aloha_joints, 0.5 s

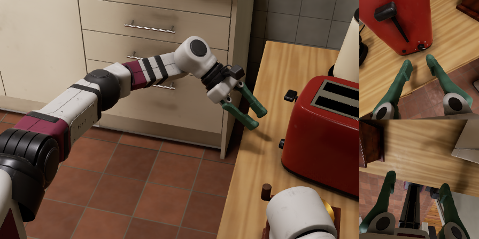R joints 110 -1 5 -156 107 -154, 523 61 207, 0 0 -100, 0 -100 0, 100. L joints -1 79 40 -42 63 -84, 418 632 81, 78 -20 -59, -27 -96 -4, 33. Torso joints 679. Camera 485 -381 934, -18 74 -65, 97 25 1
[-0.018, 1.374, 0.702, -0.740, 1.106, -1.474, 0.33, 1.924, -0.019, 0.090, -2.727, 1.875, -2.684, 1.00, 0.679]

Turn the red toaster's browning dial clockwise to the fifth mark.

[0.185, 1.216, 0.641, -0.989, 1.041, -1.427, 0.33, 1.950, -0.019, 0.031, -2.723, 1.844, -2.698, 1.00, 0.680]
